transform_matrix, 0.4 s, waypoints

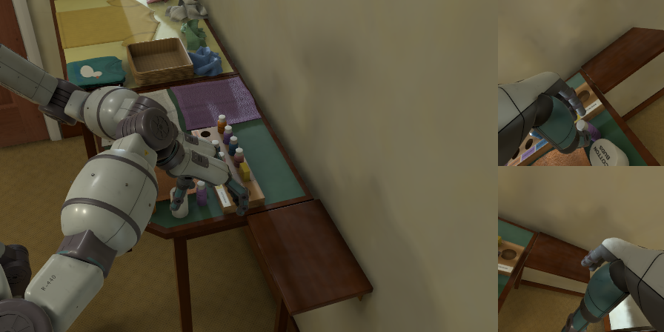R 599 -309 233, 0 0 -100, 96 -28 0, 119, tips 21 -14 152, 30 130 154, 6 130 155. L 639 -93 88, 4 -1 -100, -99 11 -4, 31, tips 21 -33 153, 30 -84 154, 6 -84 154. Base. Camera 379 -1128 1134, 26 68 -68, 94 -33 3
right matrix: 0.282 0.959 -0.002 0.599 0.959 -0.282 0.000 -0.309 0.000 -0.002 -1.000 0.233; gripper: 0.119; thumb: 0.021 -0.014 0.152; index: 0.030 0.130 0.154; middle: 0.006 0.130 0.155
left matrix: -0.107 -0.993 0.039 0.639 -0.994 0.107 -0.005 -0.093 0.001 -0.039 -0.999 0.088; gripper: 0.031; thumb: 0.021 -0.033 0.153; index: 0.030 -0.084 0.154; middle: 0.006 -0.084 0.154
base: 0.000 0.000 0.000

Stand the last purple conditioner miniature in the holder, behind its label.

right matrix: 0.282 0.959 -0.002 0.599 0.959 -0.282 0.000 -0.309 0.000 -0.001 -1.000 0.233
left matrix: -0.108 -0.993 0.040 0.640 -0.994 0.107 -0.007 -0.093 0.002 -0.040 -0.999 0.077; thumb: 0.022 -0.033 0.153; middle: 0.006 -0.083 0.154
